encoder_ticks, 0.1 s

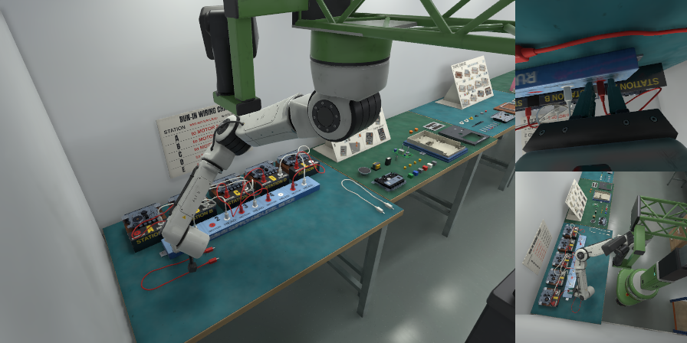R joints -9 69 -128 85 -164 82 -50, 760 294 50, 82 0 -58, 0 100 0, 26. Torso joints 537. Base. Camera -74 448 812, 73 -43 -53, -54 -84 -5
1943,2828,595,3012,180,2983,1483,26,537,0,0,2048

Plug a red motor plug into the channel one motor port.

1943,2831,595,3024,184,2992,1484,26,537,0,0,2048
